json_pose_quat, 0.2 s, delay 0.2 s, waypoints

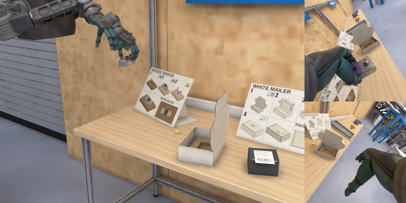R 637 -150 525, 0 0 -100, 100 0 0, 96, tips 15 -12 123, 21 106 124, 4 106 125, -13 107 122. L 496 131 409, -1 0 -100, -96 -28 1, 44, tips 15 -17 124, 20 -76 125, 4 -76 125, -13 -76 121. Base. Camera 1740 -1200 758, -60 74 -31, 78 62 -2
{"right": {"position": [0.637, -0.150, 0.525], "rotation": [0.000, -0.707, -0.707, 0.000], "gripper": 0.096, "thumb": [0.015, -0.012, 0.123], "index": [0.021, 0.106, 0.124], "middle": [0.004, 0.106, 0.125], "ring": [-0.013, 0.107, 0.122]}, "left": {"position": [0.496, 0.131, 0.409], "rotation": [0.003, 0.801, -0.599, -0.002], "gripper": 0.044, "thumb": [0.015, -0.017, 0.124], "index": [0.020, -0.076, 0.125], "middle": [0.004, -0.076, 0.125], "ring": [-0.013, -0.076, 0.121]}, "base": [0.000, 0.000, 0.000]}

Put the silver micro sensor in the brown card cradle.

{"right": {"position": [0.638, -0.150, 0.526]}, "left": {"position": [0.498, 0.130, 0.412], "rotation": [0.003, 0.803, -0.596, -0.001], "gripper": 0.030, "thumb": [0.015, -0.040, 0.119], "index": [0.020, -0.064, 0.123], "middle": [0.004, -0.069, 0.124], "ring": [-0.013, -0.073, 0.121]}, "base": [0.180, 0.000, -0.020]}
